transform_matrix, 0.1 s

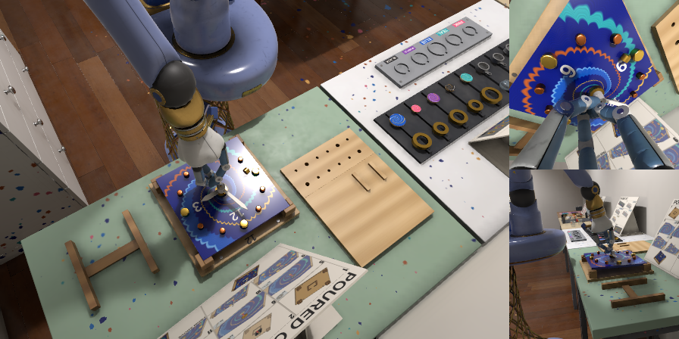R 394 -170 84, 26 7 -96, 93 25 27, 7, tips 0 2 142, -14 1 134, -7 -17 141. Base. Camera 721 -293 715, -41 29 -86, 55 83 1
matrix: -0.258 0.931 0.257 0.394 0.966 0.250 0.066 -0.170 -0.003 0.266 -0.964 0.084; gripper: 0.007; thumb: 0.000 0.002 0.142; index: -0.014 0.001 0.134; middle: -0.007 -0.017 0.141
base: 0.000 0.000 0.000

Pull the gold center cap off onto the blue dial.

matrix: -0.262 0.926 0.270 0.404 0.965 0.253 0.070 -0.167 -0.004 0.279 -0.960 0.084; gripper: 0.033; thumb: 0.000 0.014 0.132; index: -0.018 -0.008 0.126; middle: 0.020 -0.014 0.121
